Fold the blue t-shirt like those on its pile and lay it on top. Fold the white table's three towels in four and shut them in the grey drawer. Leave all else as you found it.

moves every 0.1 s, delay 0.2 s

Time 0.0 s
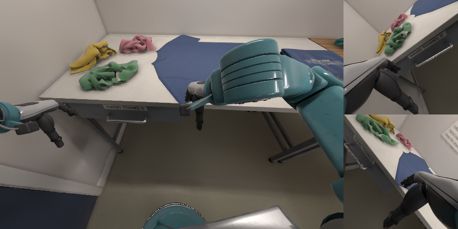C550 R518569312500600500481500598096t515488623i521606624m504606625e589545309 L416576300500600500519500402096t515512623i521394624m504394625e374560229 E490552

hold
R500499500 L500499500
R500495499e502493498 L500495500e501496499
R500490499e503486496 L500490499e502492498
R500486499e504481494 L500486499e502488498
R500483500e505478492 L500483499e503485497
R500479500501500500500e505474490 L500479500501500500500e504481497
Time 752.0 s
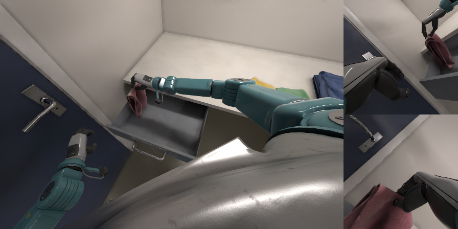C556 R448610368432570524434428523003t515532624i522550626m503550628e559574325 L416615294480585549531553421034t515478624i521429625m505428625e400587185 E475558

hold
hold
hold
hold
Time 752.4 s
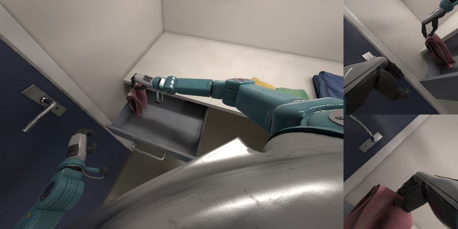C556 R448610368432570524434428523003t515532624i522550626m503550628e559574325 L416615294480585549531553421034t515478624i521429625m505428625e400587185 E475558

hold
hold
hold
hold
hold
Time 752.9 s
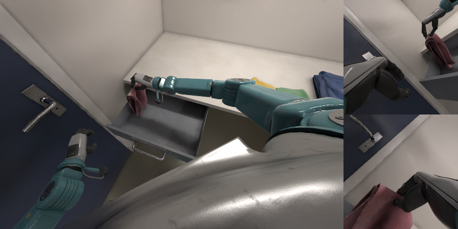C556 R448610368432570524434428523003t515532624i522550626m503550628e559574325 L416615294480585549531553421034t515478624i521429625m505428625e400587185 E475558

hold
R505502498500500502500
R510506496501500503500
R517509494501500504500
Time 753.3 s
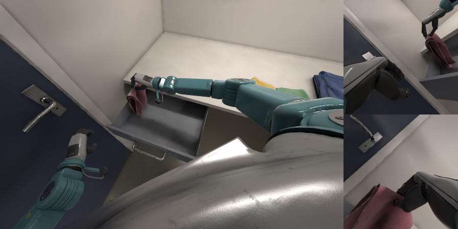C556 R448610368432569524434428523003t515532624i522550626m503550628e560574325 L416615294480585549531553421034t515478624i521429625m505428625e400587185 E475558

R521511493501500504500
R523511492502500504500
R523511492502500503500
R524510491501500502500
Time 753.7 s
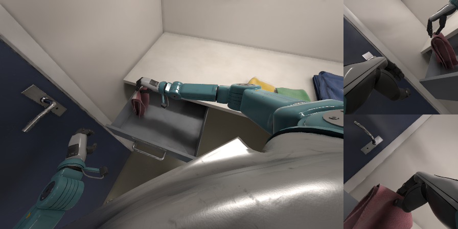C556 R456614365429565525438424522003t515532624i522550626m503550628e565577322 L416615294480585549531553421034t515478624i521429625m505428625e400587185 E475558

R524509491500500502500
R524510491500500502500
R524510492
R522511492
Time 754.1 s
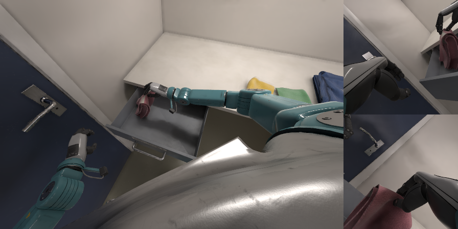C556 R466618362427563526441422521003t515533624i522550626m503550628e574579318 L416615294480585549531553421034t515478624i521429625m505428625e400587185 E475558

R521513493
R520515493500500499500
R520516494499500498500
R519518493499499497500
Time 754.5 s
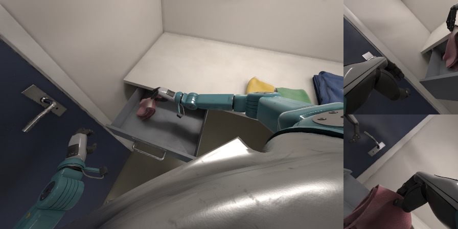C556 R475623359426563526441422521003t515533624i522550626m503550628e581580315 L416615294480585549531553421034t515478624i521429625m505428625e400587185 E475558

R518519494499500497500
R518519495499500497500
R518519495499500496500
R517519496498500495500
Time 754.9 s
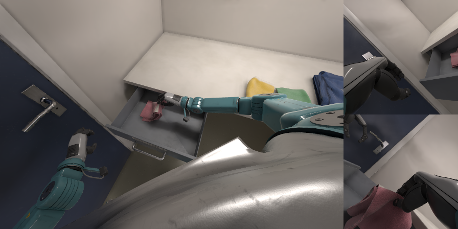C556 R484631356429566525438425522003t515532624i522550626m503550628e585579313 L416615294480585549531553421034t515478624i521429625m505428625e400587185 E475558

R516520496497500493500
R516520497497500492500
R516519497497500493500
R516520497497500493500
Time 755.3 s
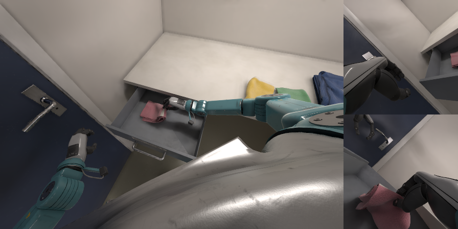C556 R491639354435572523432431524003t515532624i522550625m503550628e588579312 L416615294480585549531553421034t515478624i521429625m505428625e400587185 E475558

R517520498498500492500
R517519498497500491500
R517518498496500490500
R518517499496500490500
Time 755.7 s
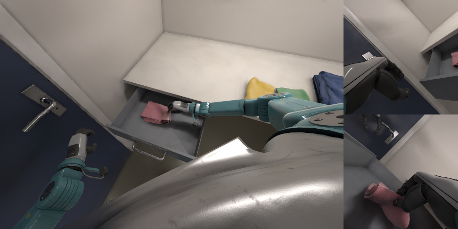C556 R498648353443580520425440526003t515532624i522549625m503550627e590578311 L416615294480585549531553421034t515478624i521429625m505428625e400587185 E475558

R518516499497500490500
R515514499497500492500
R510509499498500494500
R506505500499500496500
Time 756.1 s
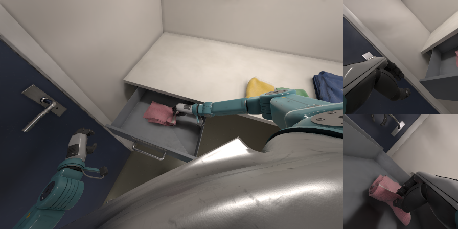C556 R506656352455588516417452529003t515531624i522549625m503549627e591576313 L416615294480585549531553421034t515478624i521429625m505428625e400587185 E475558

hold
hold
Rt505539482
hold
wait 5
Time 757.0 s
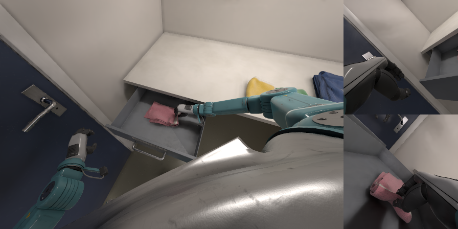C556 R509658352459590515415456530003t515531624i522549625m503549627e591575313 L416615294480585549531553421034t515478624i521429625m505428625e400587185 E475558

hold
R498496500
R495492501500500501500
R492487502
R490484502
R489482502
R489482502500500501500
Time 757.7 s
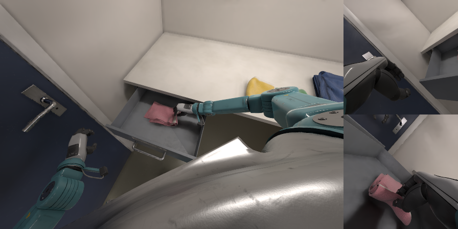C556 R507655353458590515415456530003t515531624i522549625m503549627e592574314 L416615294480585549531553421034t515478624i521429625m505428625e400587185 E475558

R488483503
R488483503
R488483503501499501500
R488484503
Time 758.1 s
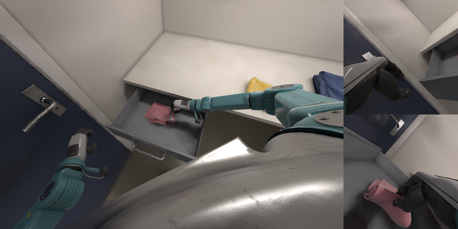C556 R502647354457589515416455530003t515531624i522549625m503549627e593571315 L416615294480585549531553421034t515478624i521429625m505428625e400587185 E475558

R487484503
R486484503
R486484503500500501500
R487485503
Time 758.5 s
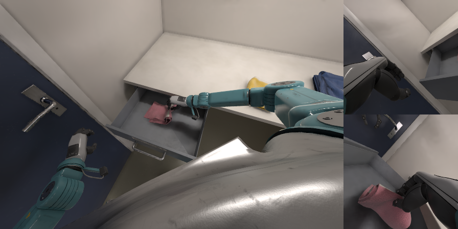C556 R497641355457589515416454529003t515531624i522549625m503549627e592569317 L416615294480585549531553421034t515478624i521429625m505428625e400587185 E475558

R489488502
R492491502
R496495501
R498499500
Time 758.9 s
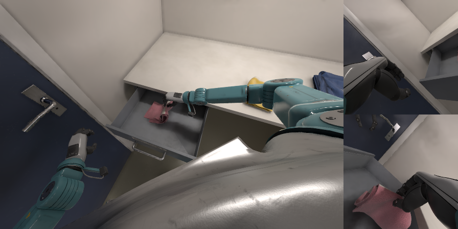C556 R491634356456588515416453529003t515531624i522549625m503549627e590568318 L416615294480585549531553421034t515478624i521429625m505428625e400587185 E475558

hold
R500500500
hold
hold
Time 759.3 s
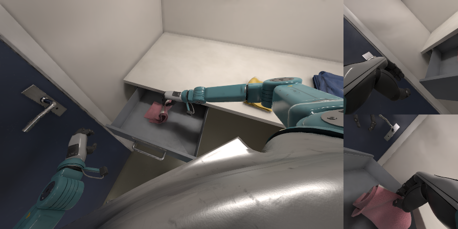C556 R490633356456588515416453529003t515531624i522549625m503549627e590568319 L416615294480585549531553421034t515478624i521429625m505428625e400587185 E475558

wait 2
Le490493505
Le481487511
Le478484514
Le480484514
Le482484514
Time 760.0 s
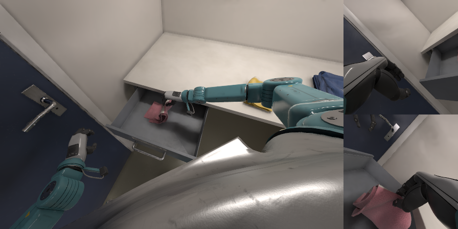C556 R490633356456588515416453529003t515531624i522549625m503549627e590568319 L416615294480585549531553421034t515478624i521429625m505428625e397584187 E475558

Le484484514
Lt500503500i500497500m500497500e486486514
R498496501500500499500 L503500502500500498500t500508500i500492500m500492500
R495490502499500498500 L507499505500500495500t500514500i500487500m500487500
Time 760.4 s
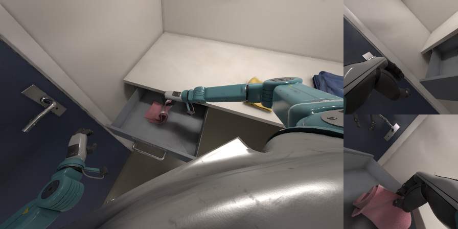C556 R490633356456588515416453529003t515531624i522549625m503549627e590568319 L416615294480585549531553421034t515478624i521429625m505428625e389577193 E475558

R492483503498500496500 L511498508500500491500t500517500i500483500m500483500
R490478503498500495500 L513498511500500488500t500518500i500482500m500482500
R490476503498500494500 L515498512500500487500t500518500i500482500m500482500
R491476503498500494500 L516498513501500488500t500513500i500490501
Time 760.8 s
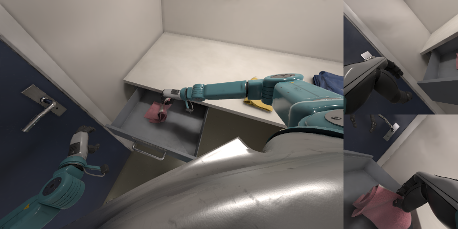C556 R488629357459590514415456530003t515531624i522549625m503549627e589565321 L419614296486586549535551421059t515490624i521416625m505416626e388577196 E475558

R492476503498500494500 L516498512501500488500i500494500
R493477502498500494500 L516498512501500487500
R494477502498500494500e494481508 L516499512501500487500
R495477501498500494500 L516499512502499487500m500499500
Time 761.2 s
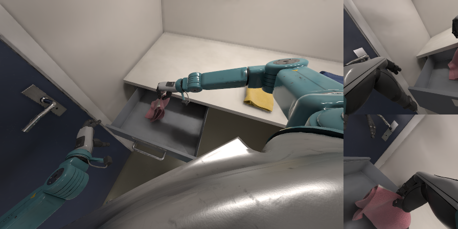C556 R485619358466593512412464531003t515531624i522549625m503549627e586556326 L426614301502587550544544422094t515508624i521399626m504399626e390581200 E475558

R496476501498500495500 L516499512503498487500
R497477501498500495500 L517500511504497487500
R497477501498500495500 L517500511504497488500
R497477501498500495500 L517500511504497488500
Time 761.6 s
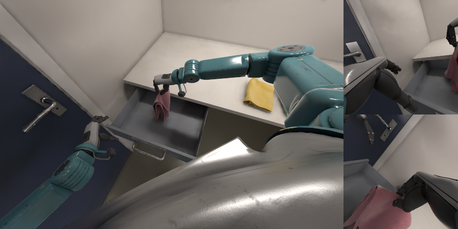C556 R483610359474596509409473532003t515531625i522548625m503549627e584548330 L433613307517583553553537424095t515508624i521398626m504398626e393585204 E475558

R497478501498500495500 L517500511504498487500e512512507
R497479500498500495500 L517501511504498487500e512511506
R498480500498500495500i496475486 L516501511504497487500e515512505
R499480500498500495500 L516501510504496488500
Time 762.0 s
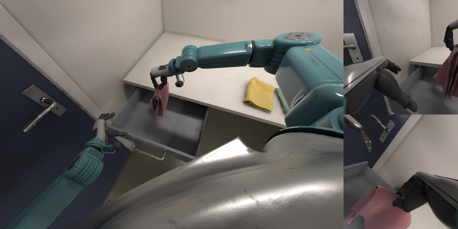C556 R482600359481598507408480532003t515530625i522548625m503549627e582542332 L441613312530575558562531428095t515508624i521398626m504398626e399591206 E475558

R499482501499500496500 L516500508505496489500
R499483501499500497500 L516501508506495489500
R499483500499500497500 L515501508507494489500
R500484500499500497500 L515501508507494489500
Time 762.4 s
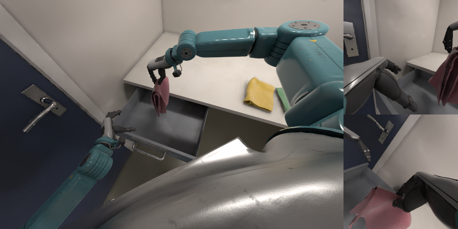C556 R481592359488599504406487533003t515530625i521548625m503549626e580537333 L448613316539565565571524433095t515508624i521398626m504398626e407596208 E475558

R500484500499500497500t505541481e497488501 L515501508506494490500
R500485500499500497500e496488501 L515502507506494490500
R499485500499500497500 L515501507507494490500
R499485500499500497500 L515502507507494490500e528509499
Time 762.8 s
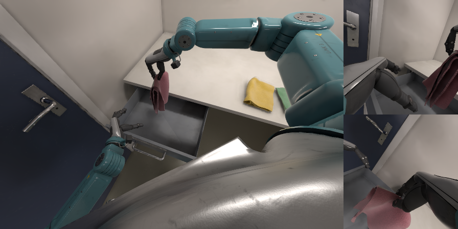C556 R481585359492600503406491533003t515530625i521548625m503549626e578533333 L455613320543552574579518442095t515508624i521398626m504398626e419603207 E475558

R500486500499500497500 L515502507507494489500
R499487501499500497500 L514502506506494489500
R499487500499500497500 L514501506506494490500e525505501
R500488500499500497500 L513501506506495490500e522503503
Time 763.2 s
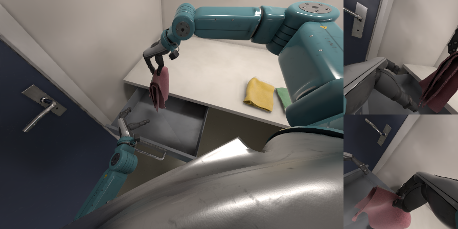C556 R481579359496600502406495533003t515530625i521548625m503549626e577529334 L461613324543537582586510450095t515508624i521398626m504398626e431607207 E475558

R500491500 L511501505506496492500e520502502
R500494500499500499500 L508501503504496494500
R500496500 L505500501502498496500
R499498500500500499500
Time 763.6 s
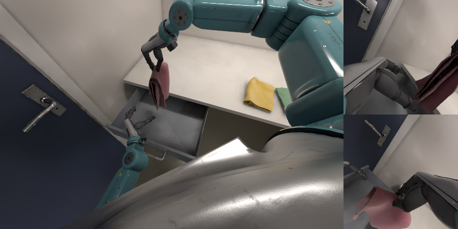C556 R481574359499600501406499533003t515530625i521548625m503548626e575526334 L466613327541524588591502458095t515508624i521398626m504398626e441608208 E475558

R499500500 L500500500
hold
hold
hold
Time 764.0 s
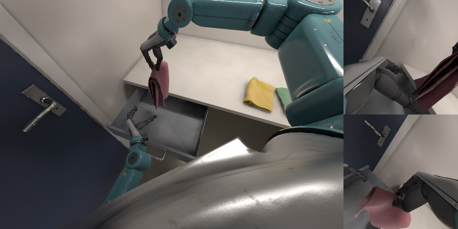C556 R481573359500600500406500533003t515530625i521548625m503548626e574526334 L468613327540521589591500459095t515508624i521398626m504398626e444608208 E475558

hold
hold
hold
hold
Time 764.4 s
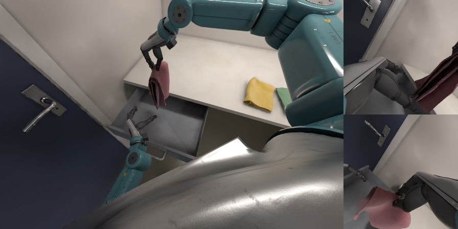C556 R481573359500600500406500533003t515530625i521548625m503548626e574526334 L468613327540521589591500459095t515508624i521398626m504398626e444608208 E475558

hold
hold
hold
hold
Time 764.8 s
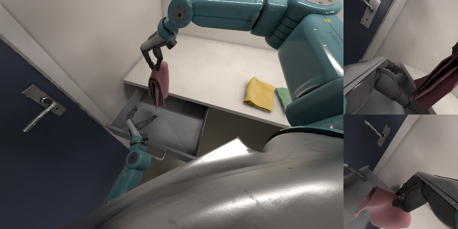C556 R481573359500600500406500533003t515530625i521548625m503548626e574526334 L468613327540521589591500459095t515508624i521398626m504398626e444608208 E475558

hold
hold
hold
hold
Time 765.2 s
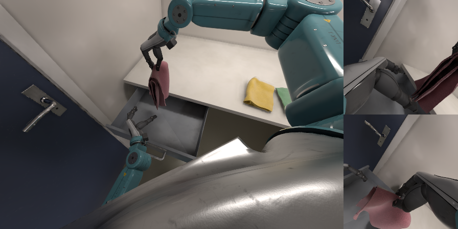C556 R481573359500600500406500533003t515530625i521548625m503548626e574526334 L468613327540521589591500459095t515508624i521398626m504398626e444608208 E475558

hold
hold
hold
hold
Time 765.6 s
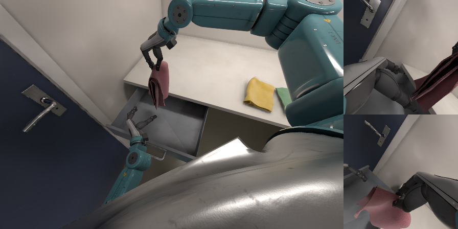C556 R481573359500600500406500533003t515530625i521548625m503548626e574526334 L468613327540521589591500459095t515508624i521398626m504398626e444608208 E475558

hold
hold
hold
hold
hold
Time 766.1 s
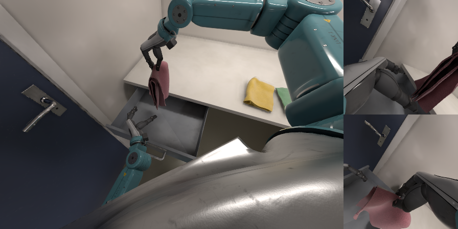C556 R481573359500600500406500533003t515530625i521548625m503548626e574526334 L468613327540521589591500459095t515508624i521398626m504398626e444608208 E475558

hold
hold
hold
hold
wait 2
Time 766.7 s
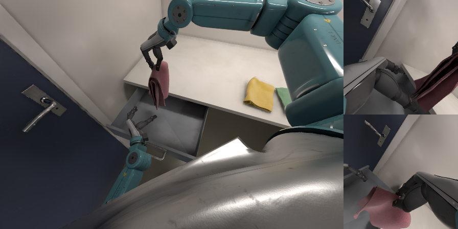C556 R481573359500600500406500533003t515530625i521548625m503548626e574526334 L468613327540521589591500459095t515508624i521398626m504398626e444608208 E475558

hold
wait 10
L503500503
L508500507
L512500511
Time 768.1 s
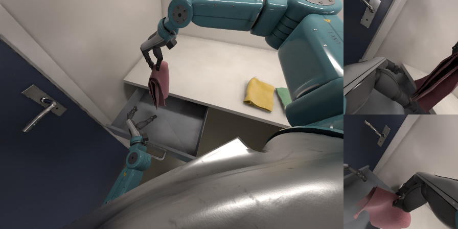C556 R481573359500600500406500533003t515530625i521548625m503548626e574526334 L468613327540521589591500459095t515508624i521398626m504398626e444608208 E475558

L515501514
L516501516
L515501516e511499519
L514501516e504498521
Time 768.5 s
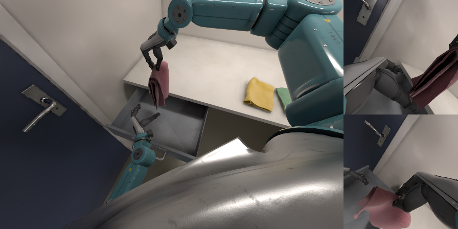C556 R481573359500600500406500533003t515530625i521548625m503548626e574526334 L472613331540521589591500459095t515508624i521398626m504398626e448608212 E475558

L513501517e499497525
L511502518e497495526
L510503519500500500500e496494527
L510503519e496493527
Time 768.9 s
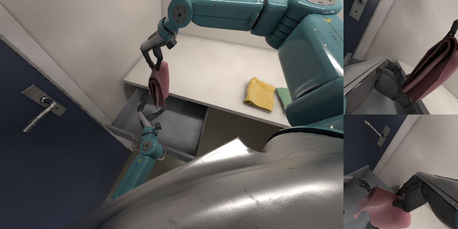C556 R481573359500600500406500533003t515530625i521548625m503548626e574526334 L478613338540521589591500459095t515508624i521398626m504398626e450607221 E475558

L509504519e497493527
L509504519e499491527
L508505519e500490526
L506504516e501491521
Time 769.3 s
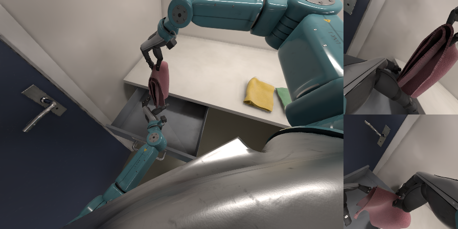C556 R481573359500600500406500533003t515530625i521548625m503548626e574526334 L482615346540520589591500459095t515508624i521398626m504398626e449605233 E475558

L505504511e501493515
L503502505
L501500502
hold
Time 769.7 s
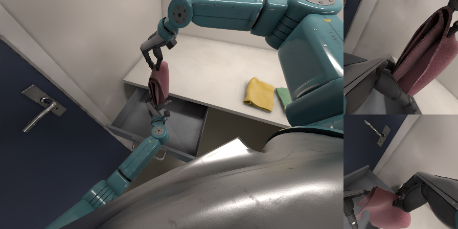C556 R481573359500600500406500533003t515530625i521548625m503548626e574526334 L485616353540521589591500459095t515508624i521398626m504398626e449601242 E475558

hold
hold
hold
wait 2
L498499496
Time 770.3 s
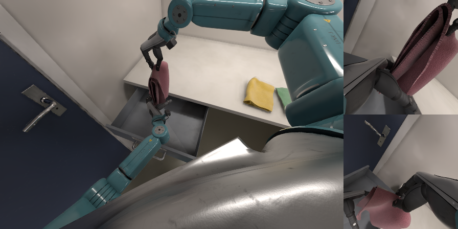C556 R481573359500600500406500533003t515530625i521548625m503548626e574526334 L485617354540521589591500459095t515508624i521398626m504398626e449601243 E475558

R500500500500501500500 L496498493e489502497
R500499500500503500500 L494498489e484502496
R500499500500504500500 L492497486e487505489
R500500500500504500500 L492496485
